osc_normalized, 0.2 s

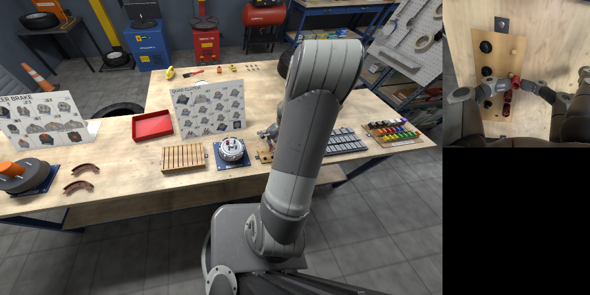R 505 -157 29, 0 0 -100, 98 22 0, 14, tips 0 -22 157, 30 118 162, 0 16 159, -30 119 161. Camera 12 154 746, 58 -2 -82, -4 -100 0

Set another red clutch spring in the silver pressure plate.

[0.000, 0.000, 0.000, 0.000, 0.000, 0.000, 1.00, 0.000, 0.000, 0.000, 0.000, -0.033, 0.027, 0.000, 0.000, 0.000, 0.000, -0.031, 0.021]
